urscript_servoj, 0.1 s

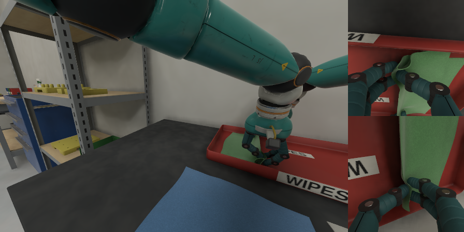R joints 83 49 -81 45 -71 57 125, 681 -299 34, 32 24 -92, 42 83 36, 0, tips 0 -3 144, 12 10 147, -12 10 144. L joints 103 -4 -91 43 -92 62 136, 521 -210 33, 28 -14 -95, 43 90 0, 0, tips 0 -7 139, 12 -20 146, -12 -18 146. Torso joints 480. Base. Head 5 15. Camera 201 8 234, 96 8 -26, 9 -100 0
servoj([1.4505, 0.8596, -1.4172, 0.7788, -1.2340, 0.9879, 2.1889]) # right
rq_move(255) # right
set_thumb([0.000, -0.003, 0.144]) # right
set_index([0.012, 0.010, 0.147]) # right
set_middle([-0.012, 0.010, 0.144]) # right
servoj([1.7982, -0.0740, -1.5853, 0.7575, -1.6056, 1.0853, 2.3803]) # left
rq_move(255) # left
set_thumb([0.000, -0.007, 0.139]) # left
set_index([0.012, -0.020, 0.146]) # left
set_middle([-0.012, -0.018, 0.146]) # left
set_torso([0.480])
set_base([0.000, 0.000, 0.0000])
set_head([0.0880, 0.2623])

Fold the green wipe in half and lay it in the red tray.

servoj([1.4505, 0.8515, -1.4120, 0.7594, -1.2259, 0.9986, 2.1768]) # right
set_thumb([0.000, -0.001, 0.140]) # right
set_index([0.012, 0.003, 0.143]) # right
servoj([1.7988, -0.0724, -1.5856, 0.7610, -1.6063, 1.0848, 2.3824]) # left
set_thumb([0.000, 0.002, 0.141]) # left
set_index([0.012, -0.014, 0.143]) # left
set_middle([-0.012, -0.013, 0.143]) # left
